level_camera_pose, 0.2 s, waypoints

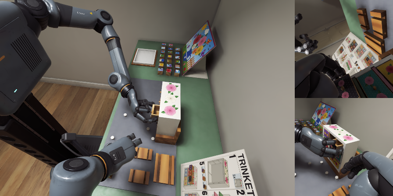R -84 479 182, -19 91 37, 89 0 45, 74, tips 17 1 124, 28 92 125, 6 92 125, -13 40 66. L 38 519 345, 96 25 -15, 15 -1 99, 50, tips 17 -11 124, 26 -78 125, 6 -78 125, -14 -43 57. Base. Camera 719, 1 77 64, 100 -2 0
R479620296481591537589500545074t500500500i500500500m500500500r500500500 L510630336596525485515499599050t500500500i500500500m500500500r500500500 B500500500

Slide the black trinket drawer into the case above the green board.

Rr500500499 L510630336596525485515499599055t500502500i500497500m500497500
